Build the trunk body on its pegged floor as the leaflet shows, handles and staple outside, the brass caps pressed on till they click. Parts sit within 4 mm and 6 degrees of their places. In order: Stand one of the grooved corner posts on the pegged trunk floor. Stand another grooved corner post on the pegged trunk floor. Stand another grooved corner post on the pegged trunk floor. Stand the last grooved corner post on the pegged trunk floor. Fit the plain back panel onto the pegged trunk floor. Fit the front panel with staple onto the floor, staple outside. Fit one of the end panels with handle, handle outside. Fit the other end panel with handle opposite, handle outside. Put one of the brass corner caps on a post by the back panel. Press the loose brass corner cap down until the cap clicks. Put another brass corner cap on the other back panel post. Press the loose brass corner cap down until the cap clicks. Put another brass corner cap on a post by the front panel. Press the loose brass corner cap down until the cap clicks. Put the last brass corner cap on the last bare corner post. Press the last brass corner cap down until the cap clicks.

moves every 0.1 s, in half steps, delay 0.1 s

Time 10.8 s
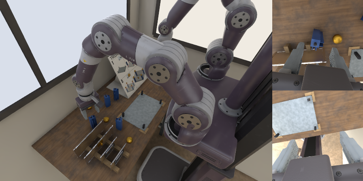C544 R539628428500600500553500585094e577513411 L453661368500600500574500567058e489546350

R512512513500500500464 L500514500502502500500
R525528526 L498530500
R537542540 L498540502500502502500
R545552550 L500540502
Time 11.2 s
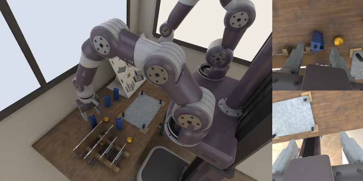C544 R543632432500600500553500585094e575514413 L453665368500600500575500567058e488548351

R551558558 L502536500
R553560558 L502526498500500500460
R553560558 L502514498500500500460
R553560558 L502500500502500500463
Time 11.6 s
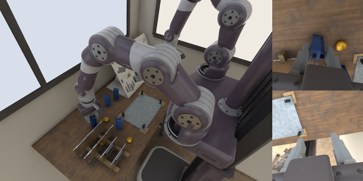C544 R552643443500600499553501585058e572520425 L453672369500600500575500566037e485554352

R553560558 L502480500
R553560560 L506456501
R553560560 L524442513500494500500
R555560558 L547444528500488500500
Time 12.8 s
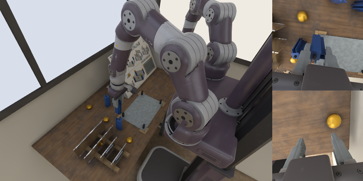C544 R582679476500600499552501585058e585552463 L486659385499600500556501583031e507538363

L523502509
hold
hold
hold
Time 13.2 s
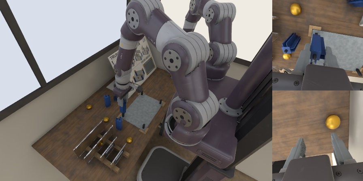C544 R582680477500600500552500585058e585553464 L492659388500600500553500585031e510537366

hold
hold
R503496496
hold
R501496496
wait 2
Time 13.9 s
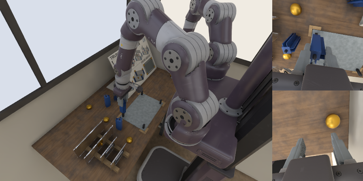C544 R583679477500600500552500585058e585552464 L492659388499600500553500585031e510537366

L505500495
L510504492500498500500
L507510493
L503514496
L500516498
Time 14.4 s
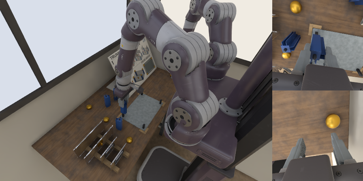C544 R583679477500600500552500585058e585552464 L493660387499600500552500585031e510538366

L500516498
L503522496
L503526496
L500526498
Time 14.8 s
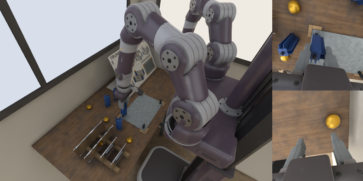C544 R583679477500600500552500585058e585552464 L493665387500600500552500585031e509542368

L500526498
L500518498
L501510496
L501506496
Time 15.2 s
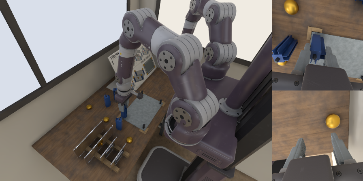C544 R583679477500600500552500585058e585552464 L493670387500600500552500585031e507546370

L501506496
L500504498
hold
hold
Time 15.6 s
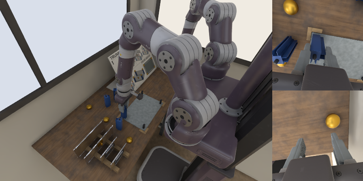C544 R583679477500600500552500585058e585552464 L493671387500600500552500585031e507547370

L501500496500500500527
L501498496
L501494496
L500490498
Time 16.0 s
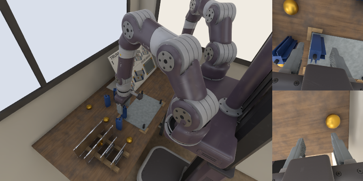C544 R583679477500600500552500585058e585552464 L493671387500600500552500585058e507547370

L500476498
L500460502502498498500
L492448517502490498500
L483446533504480499500
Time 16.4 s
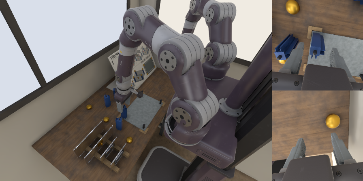C544 R583679477500600500552500585058e585552464 L493667387500600500552500586058e508543368

L476462548504474501500
L470484557504470501500
L469496561502468498500
L467498563504466499500
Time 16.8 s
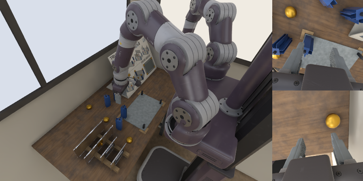C544 R583679477500600500552500585058e585552464 L488659397500600503536497593058e510540369

L469496563504466499500
L469496561504468499500
L472498557502470498500
L473500550502472500500
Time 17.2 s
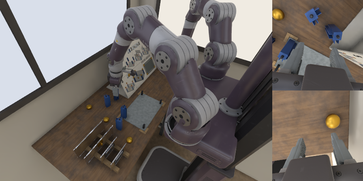C544 R583679477500600500552500585058e585552464 L481659411500600505511495599058e508546374

L481508535502480500500
L488516520502490500500
L496514507502496500500
hold
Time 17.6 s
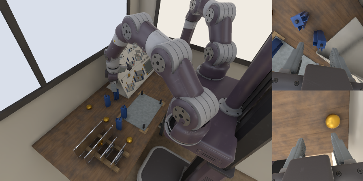C544 R583679477500600500552500585058e585552464 L477661420500600505496495600058e506552378

L501500496500500500500
L501498496
hold
L500500498
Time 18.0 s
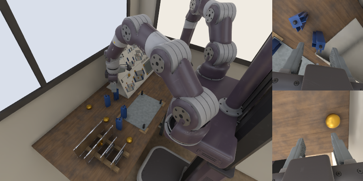C544 R583679477500600500552500585058e585552464 L477661420500600505495495600058e506553378

L502512498
L503528496502502500500
L503538496
L500540498
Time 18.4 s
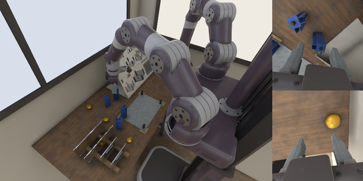C544 R583679477500600500552500585058e585552464 L477666420500600505496495600058e505555379

L500534498
L500526498
L501514496
L503504496
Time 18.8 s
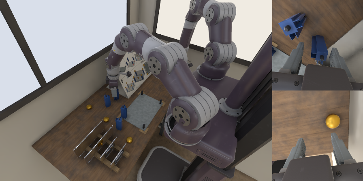C544 R583679477500600500552500585058e585552464 L477673420500600505496495600058e504561380

hold
L500498498500500500460
L501498496500500500460
L501498496500500500460
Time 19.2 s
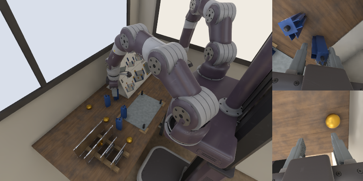C544 R583679477500600500552500585058e585552464 L477673420500600505496495600044e504562380

L500498498500500500490
L502494498500500500490
L507476495502502502490
L518458493502508502500
L548456487500518500500
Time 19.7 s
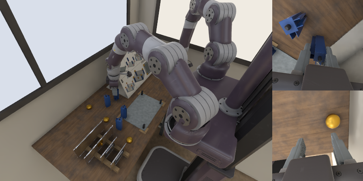C544 R583679477500600500552500585058e585552464 L478671420499600506497494600031e505560380

L577460485498526500500
L596466491498532502500
L599470504496536501500
L596478522496536499500
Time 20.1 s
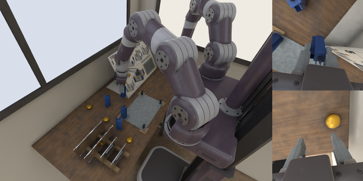C544 R583679477500600500552500585058e585552464 L489664418499600506511495599031e514549379

L590484537496536499500
L582488548496534499500
L573492550496532499500
L555496540496526499500
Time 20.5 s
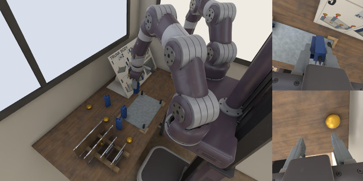C544 R583679477500600500552500585058e585552464 L511659425499600502539498592031e526546384

L537498528498518500500
L520498514
hold
hold
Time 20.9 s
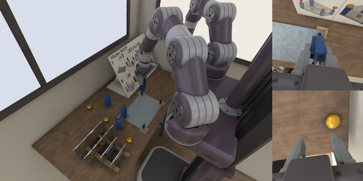C544 R583679477500600500552500585058e585552464 L520659432500600500552500586031e531548387

hold
L505504497
L507508495
L505512495
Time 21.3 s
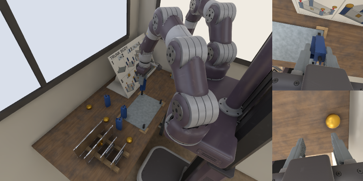C544 R583679477500600500552500585058e585552464 L520659432500600500552500586031e531548387

L503516496
L501516496
L500516498
L500520498
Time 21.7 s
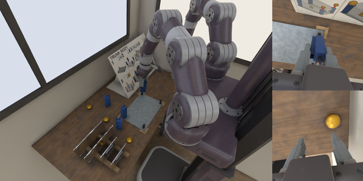C544 R583679477500600500552500585058e585552464 L521663432500600500552500586031e532551389

L500526498
L500526498
L500526498
L500520498
